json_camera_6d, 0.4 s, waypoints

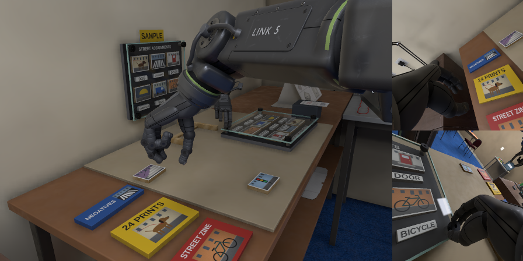R 117 -21 1091, 3 94 33, 2 33 -94, 15, tips 13 26 104, 20 53 105, 5 54 105, -8 34 54, -18 33 49. L -41 43 474, 2 95 32, 95 8 -29, 25, tips 12 -20 104, 20 -58 106, 5 -59 105, -8 -34 55, -18 -33 50. Base. Camera 394, -2 -95 -32
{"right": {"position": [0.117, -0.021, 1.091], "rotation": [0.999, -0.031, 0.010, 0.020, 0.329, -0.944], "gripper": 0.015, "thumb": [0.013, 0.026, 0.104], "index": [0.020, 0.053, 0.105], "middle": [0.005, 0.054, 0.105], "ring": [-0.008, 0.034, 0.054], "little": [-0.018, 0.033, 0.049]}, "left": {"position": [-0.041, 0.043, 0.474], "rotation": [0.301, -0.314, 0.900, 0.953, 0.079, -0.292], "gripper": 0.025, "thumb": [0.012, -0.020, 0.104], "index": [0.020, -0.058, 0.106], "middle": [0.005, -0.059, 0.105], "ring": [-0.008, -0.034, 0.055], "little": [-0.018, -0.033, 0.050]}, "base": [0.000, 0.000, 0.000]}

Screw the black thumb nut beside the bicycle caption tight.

{"right": {"position": [0.118, -0.021, 1.092], "rotation": [0.609, 0.244, -0.755, -0.793, 0.220, -0.569], "gripper": 0.000, "thumb": [0.015, 0.043, 0.099], "index": [0.019, 0.046, 0.103], "middle": [0.005, 0.044, 0.101], "ring": [-0.008, 0.034, 0.051], "little": [-0.017, 0.033, 0.047]}, "left": {"position": [-0.040, 0.043, 0.474], "rotation": [0.301, -0.313, 0.901, 0.953, 0.079, -0.291], "gripper": 0.025, "thumb": [0.012, -0.020, 0.104], "index": [0.020, -0.058, 0.106], "middle": [0.005, -0.059, 0.105], "ring": [-0.008, -0.034, 0.055], "little": [-0.018, -0.033, 0.050]}, "base": [0.000, 0.000, 0.000]}
